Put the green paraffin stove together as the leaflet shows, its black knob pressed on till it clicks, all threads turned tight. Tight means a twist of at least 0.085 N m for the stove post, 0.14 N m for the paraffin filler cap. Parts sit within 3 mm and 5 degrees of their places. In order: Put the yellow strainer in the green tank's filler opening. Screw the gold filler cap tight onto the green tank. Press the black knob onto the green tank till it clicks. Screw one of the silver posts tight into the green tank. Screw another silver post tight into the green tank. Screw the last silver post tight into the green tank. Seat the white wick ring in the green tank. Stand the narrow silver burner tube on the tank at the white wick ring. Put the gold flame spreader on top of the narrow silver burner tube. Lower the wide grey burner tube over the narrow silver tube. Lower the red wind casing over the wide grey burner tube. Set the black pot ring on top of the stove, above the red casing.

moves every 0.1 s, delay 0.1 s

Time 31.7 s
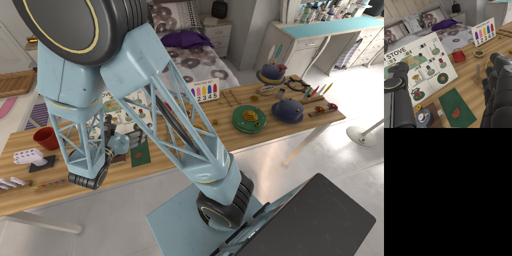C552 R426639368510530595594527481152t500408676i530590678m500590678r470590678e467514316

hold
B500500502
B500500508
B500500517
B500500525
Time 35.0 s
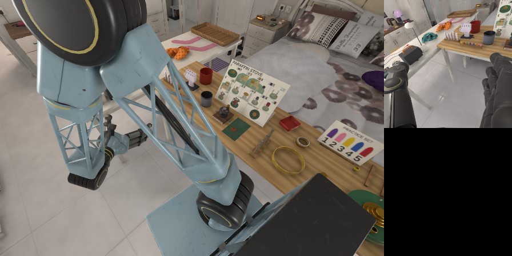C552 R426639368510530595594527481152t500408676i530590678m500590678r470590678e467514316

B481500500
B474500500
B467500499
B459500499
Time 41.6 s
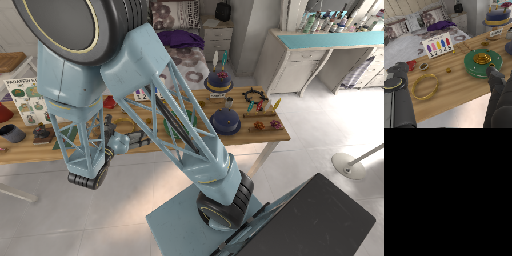C552 R426639368510530595594527481152t500407676i530625657m500590678r470625657e467514316

R502503503499504504500t500507500m500493500
R505506507498508508500t500510500m500490500
R507509512497513513500t500511500m500489500
R510511515498518519500t500510499m500490499
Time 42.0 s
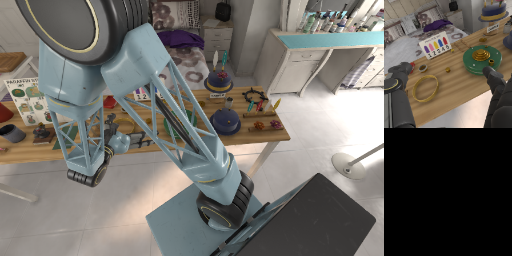C552 R428641371517534593588537470139t500417676i530625657m500580679r470625657e467514318

R511514518498523523500t500508499m500490499
R512515519499526525500t500506499m500490499
R512515520500528526500t500506500m500489500
R512515519501529526500t500507500m500489500
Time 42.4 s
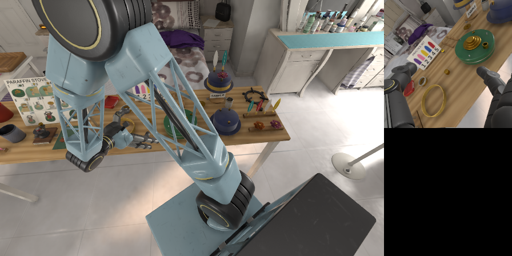C552 R433648378535544582554562443118t500426676i530625657m500567678r470625657e467516324

R510514518502530526500t500508500m500488500
R509513518504531525500t500508500m500488500
R508513517505531525500t500509500m500488500
R507513517506532524500t500509500m500488500
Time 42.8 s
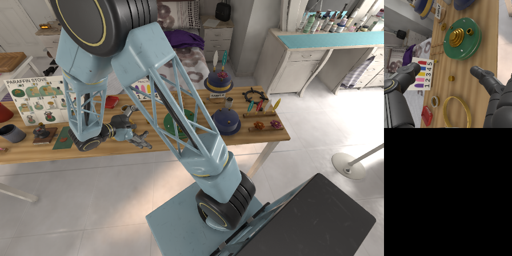C552 R437654385549557566499576435095t500434676i530625657m500553678r470625657e467518331

R506512518507533524500t500509500m500488500e506505518
R504512519508534523500t500509500m500488500
R503511520509535523500t500509500m500488500
R502510521510536522500t500509500m500490500
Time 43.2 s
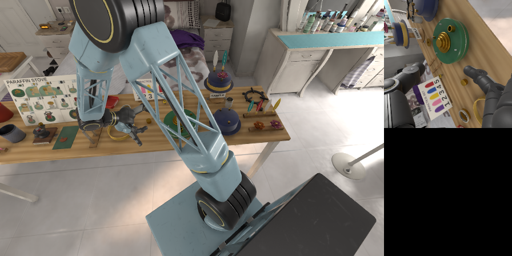C552 R439659392556569546445573458072t500444676i530625657m500539678r470625657e469521337

R501510522510537521500t500510500m500495500
R500511524511538521500t500511500m500497500
R499511526512538520500t500512500
R498510528512539519500t500512500
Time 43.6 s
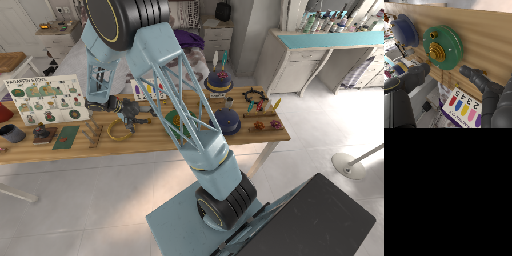C552 R439664402553580528416553508055t500455676i530625657m500533678r470625657e470523344

R498510530512540518500t500504499i500499501m500493499r500499501
R498510533513541518500t500517496i500496503m500472491r500496503
R498510535513542517500t500502500i500499500m500500501r500499500e506509519
R498511538513542517500i500501499m500505501r500501499e507510521
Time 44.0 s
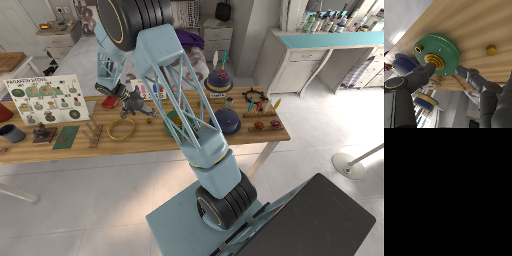C552 R437668415544589514428526565026t500467674i530622659m500517674r470622659e471527351

R499512541512543516500t500498501m500516504
R500512543512543516500t500500501
R502512546512544516500
R503512548512544515500
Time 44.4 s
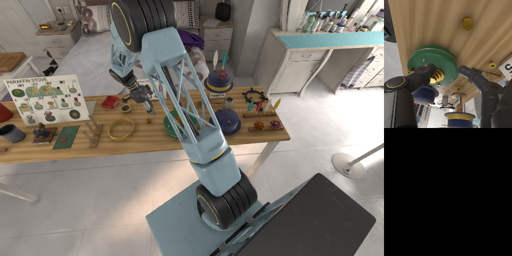C552 R437674433529596506479500598044t500465676i530625657m500532678r470625657e472533360

R505512551512544515500
R506513553511544515500
R509513555511544515500
R512513555510543515500
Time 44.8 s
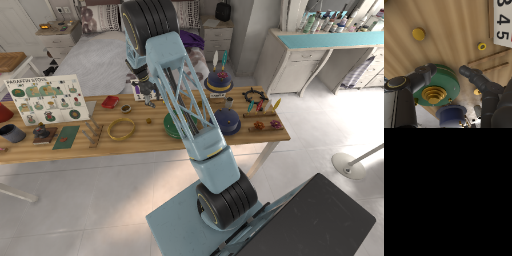C552 R438678452515599507536488593044t500465676i530625657m500533678r470625657e473538367

R514512554510542514500
R514513549508537513500e509517521
R512517540507530511500e509517520
R510518529505522508500e506515516
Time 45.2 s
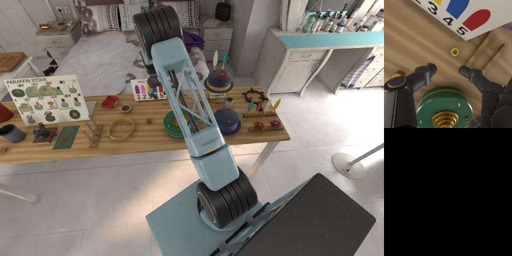C552 R443685475500599514585492552044t500465676i530625657m500533678r470625657e476548378

R507517518503514506500e502513511
R503515509502507503500e500509507
R501511503e500506504
R500507500e499502500
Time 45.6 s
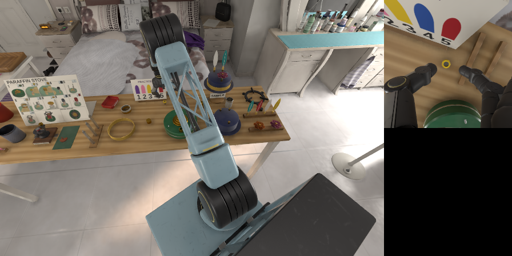C552 R444691481497598517592496540044t500465676i530625657m500533678r470625657e477553382

R500503499
hold
hold
R500500499
R500504498
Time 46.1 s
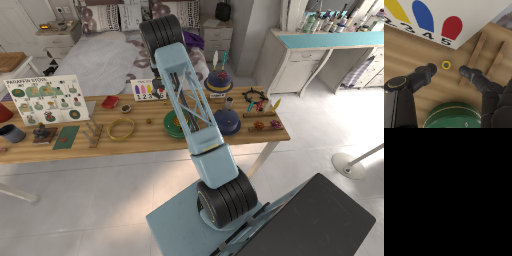C552 R445692480497598517592495540044t500465676i530625657m500533678r470625657e476553382

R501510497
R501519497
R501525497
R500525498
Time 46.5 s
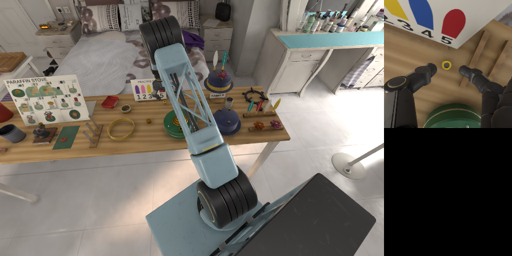C552 R445698479497598517592495540044t500465676i530625657m500533678r470625657e475556384

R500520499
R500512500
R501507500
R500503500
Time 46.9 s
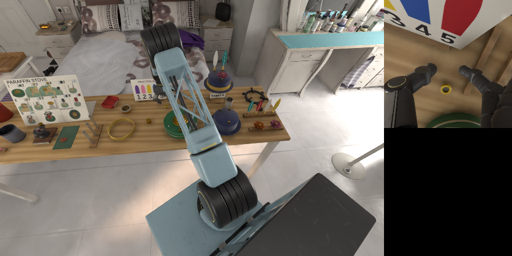C552 R445705479497598517592495540044t500465676i530625657m500533678r470625657e474560385

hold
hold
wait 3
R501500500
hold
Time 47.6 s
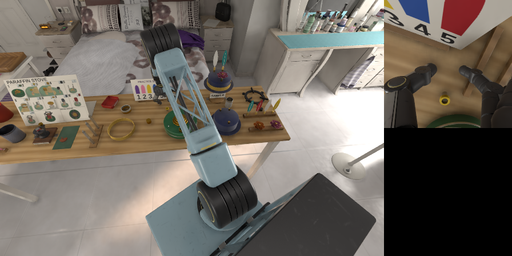C552 R445705479497598517592495540044t500465676i530625657m500533678r470625657e474560385

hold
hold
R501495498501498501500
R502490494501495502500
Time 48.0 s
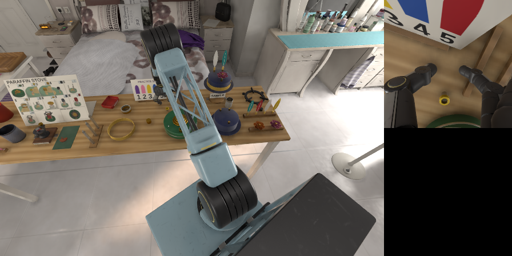C552 R445705479497598518591496541044t500465676i530625657m500533678r470625657e475559385

R506486488502490503500
R508486482503485504500
R511489476505480504500
R513494472506476505500
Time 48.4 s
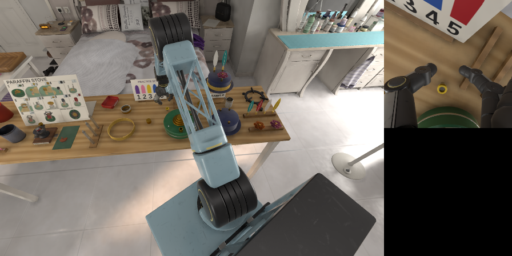C552 R448700472488597521581497558044t500465676i530625657m500533678r470625657e486549383

R512501472506477505500
R511506477505480504500
R506512484504487503500
R503514491502493502500
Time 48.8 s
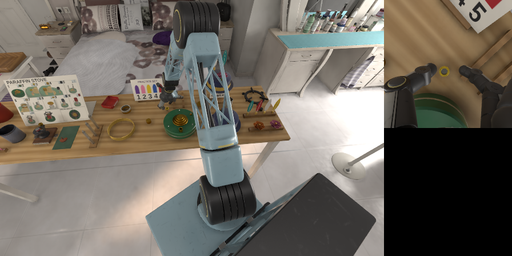C552 R452702463477594524562495578044t500465676i530625657m500533678r470625657e503544385

R501513496501497502500
R502509498500499501500
hold
R500501500
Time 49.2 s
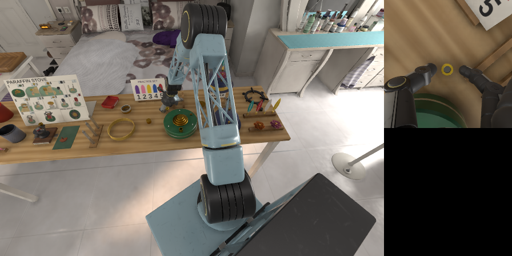C552 R453706462475594524560496580044t500465676i530625657m500533678r470625657e506547387

hold
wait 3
R499500500t500504500m500497501
R498500500t500505500m500496501
Rt500505500m500495500
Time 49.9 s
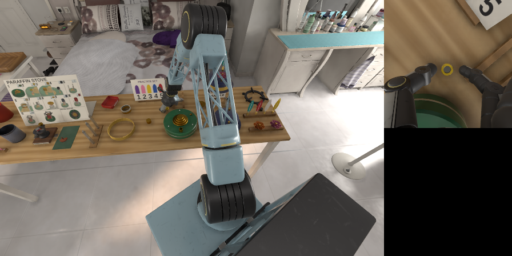C552 R452706462475594524560496580042t500467676i530625657m500532678r470625657e506547388

Rt500505500m500494500
Rt500505500m500494500
Rt500505500m500494500
Rt500505500m500494500
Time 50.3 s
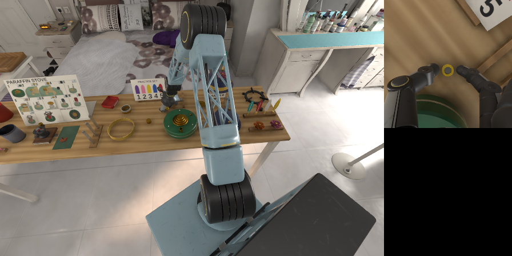C552 R452706462475594524560496580029t500473676i530625657m500525678r470625657e506547388

Rt500505500m500494500
Rt500505500m500494500
R500499500t500501499m500498499
R500497500t500504498i500497502m500492497r500497502
